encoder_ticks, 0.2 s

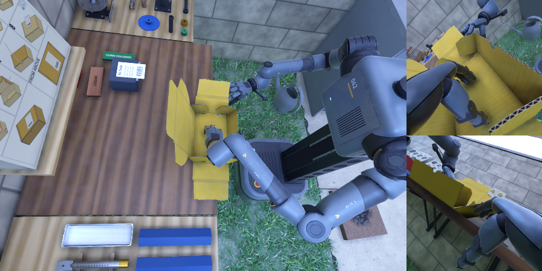R joints -29 35 -5 121 134 -16 -105, 464 -192 748, 71 37 -60, 53 28 80, 96, tips 17 -13 122, 29 107 123, 6 108 125, -18 107 121. L joints 46 40 -46 95 87 -70 -46, 551 41 778, 1 -1 -100, 7 100 -1, 80, tips 17 1 123, 28 -95 124, 6 -96 124, -17 -95 121. Torso joints 560. Base. Camera 739 359 1636, -16 -38 -91, -99 3 16
1721,2448,1995,3428,3578,1871,856,96,17,-13,122,29,107,123,6,108,125,-18,107,121,2569,2505,1519,3127,3033,1255,1522,80,17,1,123,28,-95,124,6,-96,124,-17,-95,121,560,0,0,2048

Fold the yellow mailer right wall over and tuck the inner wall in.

1739,2535,1963,3456,3584,1947,906,85,17,2,124,28,94,125,6,99,125,-17,99,121,2563,2498,1514,3112,3036,1259,1513,65,18,-6,124,28,-95,124,6,-94,126,-17,-95,121,559,0,0,2048
